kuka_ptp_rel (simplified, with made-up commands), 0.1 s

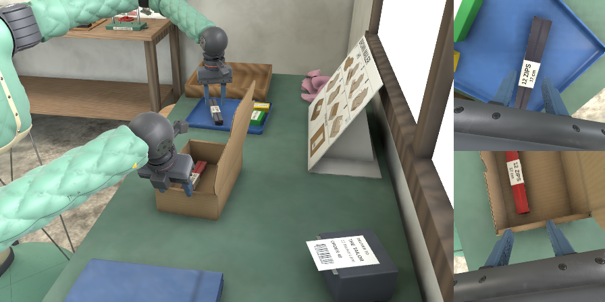R joints 72 50 -72 111 94 -75 -32, 733 -128 79, 1 45 -89, 100 -1 0, 54. L joints 101 71 -108 117 90 -81 -20, 667 420 50, 0 0 -100, -91 -41 0, 42. Torso joints 541. Base. Camera 1055 -878 650, -22 83 -51, 97 25 -1

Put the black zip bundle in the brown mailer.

L: PTP_REL {A1 -0.60, A2 -0.04, A3 -0.13, A4 -0.08, A5 -0.48, A6 0.55, A7 0.04}
